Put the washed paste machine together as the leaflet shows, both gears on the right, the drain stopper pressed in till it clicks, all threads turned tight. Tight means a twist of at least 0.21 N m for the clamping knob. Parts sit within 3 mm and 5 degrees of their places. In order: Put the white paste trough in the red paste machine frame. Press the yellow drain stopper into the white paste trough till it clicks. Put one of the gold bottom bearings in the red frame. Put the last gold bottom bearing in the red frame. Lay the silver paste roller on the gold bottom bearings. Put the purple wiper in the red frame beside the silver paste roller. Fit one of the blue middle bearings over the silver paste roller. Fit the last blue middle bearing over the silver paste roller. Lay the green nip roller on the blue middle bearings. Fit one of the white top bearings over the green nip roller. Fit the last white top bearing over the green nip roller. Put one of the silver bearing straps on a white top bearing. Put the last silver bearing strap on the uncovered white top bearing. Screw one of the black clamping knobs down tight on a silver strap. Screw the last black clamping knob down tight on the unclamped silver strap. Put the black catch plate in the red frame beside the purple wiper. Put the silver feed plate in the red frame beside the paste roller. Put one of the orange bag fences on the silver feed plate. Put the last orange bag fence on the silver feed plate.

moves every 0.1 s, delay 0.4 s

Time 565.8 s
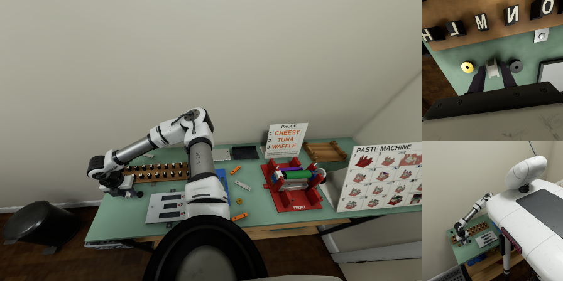C547 R406662315500600500599500511034e489575337

hold
hold
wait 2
R501496500
R501487500
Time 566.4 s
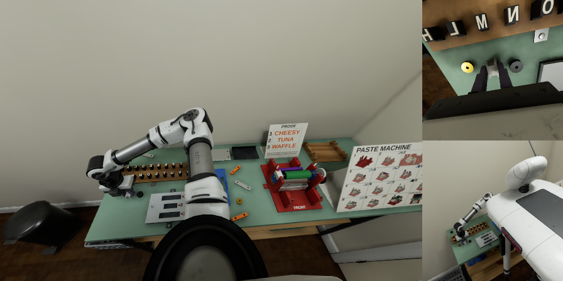C547 R407662315501600500599499511021e489575337

R507477500
R521468501
R537466503e543481500
R550470504e555481497
R558477504
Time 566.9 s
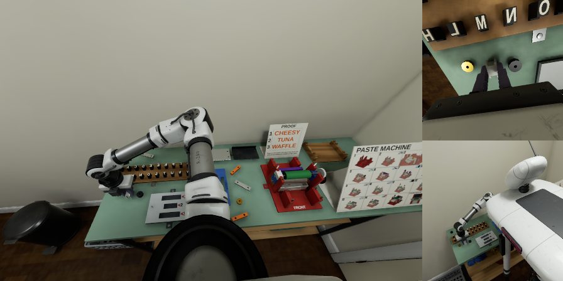C547 R407660315501600500599499511021e489574337

R562483504
R564487504
R564490504
R564491504500501499500
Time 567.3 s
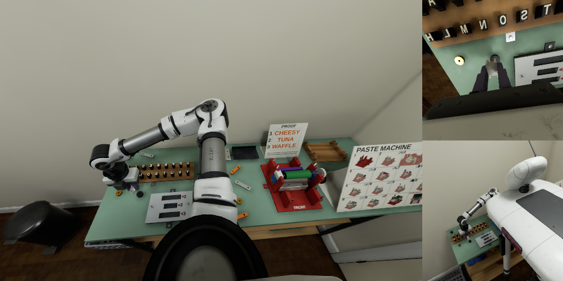C547 R420647316500600500599500511021e505566337

R564491504
R564490505
R564490504
R563490504e557496443
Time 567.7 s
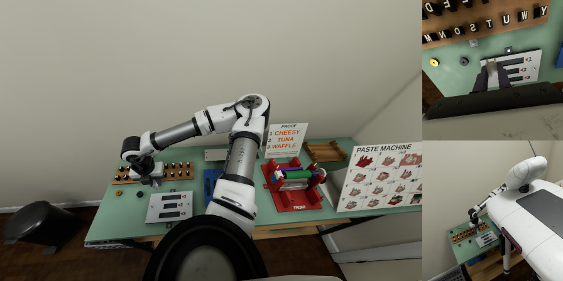C547 R446641318500600500599500511021e532559329

R563490504
R563491504
R564491504
R564490505500501500500
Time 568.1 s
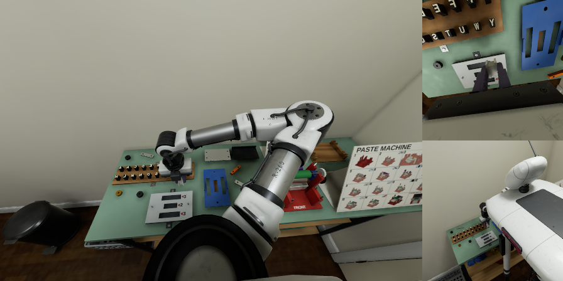C547 R473637320500600500599500510021e559554311

R564490505
R564490504
R564491504500500499500
R564491504
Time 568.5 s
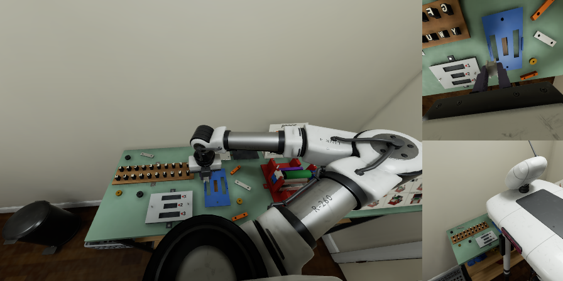C547 R499633321500600500599500510021e578553284

R563490505
R563490505500501499500
R563490504e500504472
R564490504e500506477
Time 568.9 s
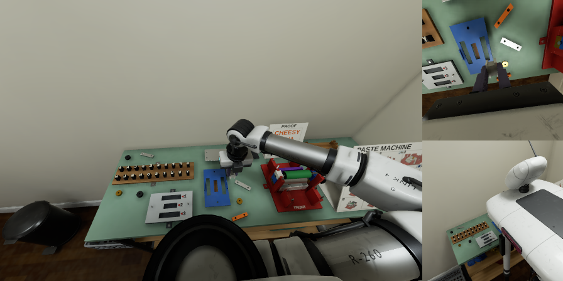C547 R525629323499600501600501509021e585553257

R564490504
R563490505
R563490505
R563491504
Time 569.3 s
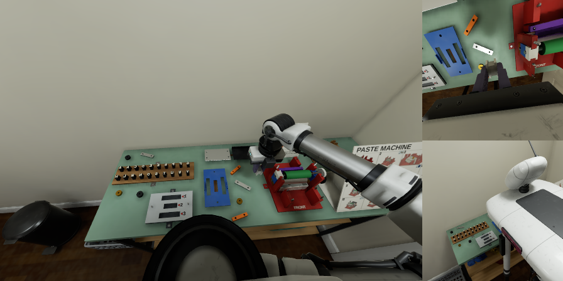C547 R552625324500600500600500508021e586554242

R564493504
R563497505
R560502505
R552509504500501499500
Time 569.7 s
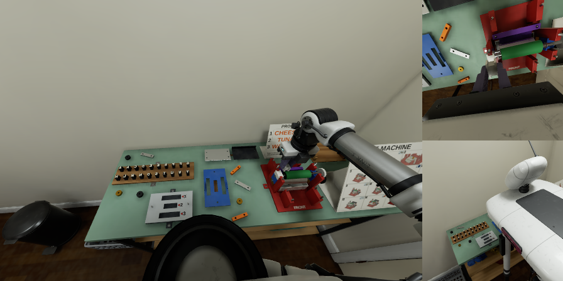C547 R578620326500600501600500508021e586556236

R539518503
R525523503500500499500
R512522502
R504516501
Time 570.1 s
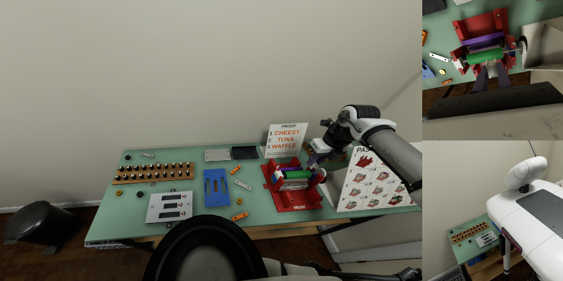C547 R604619327499600501600501508021e587559239

R500508501
hold
hold
hold
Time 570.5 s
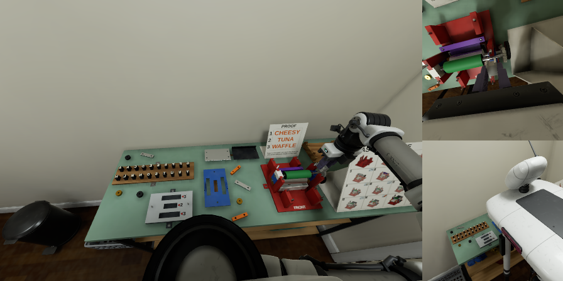C547 R616627328500600500600500508021e588564242

R499500500
R499503501499500500500
R500505501
R500505501
R500505500
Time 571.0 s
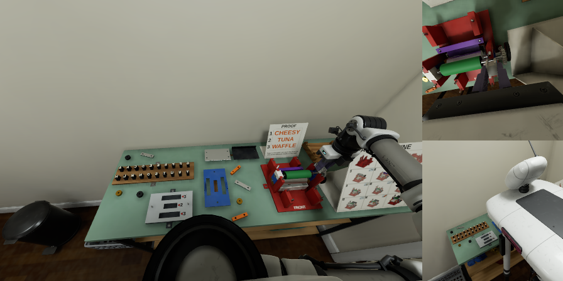C547 R616629328500600500600500508021e588565243

R500505500
R500505500
R500505500
R500505500
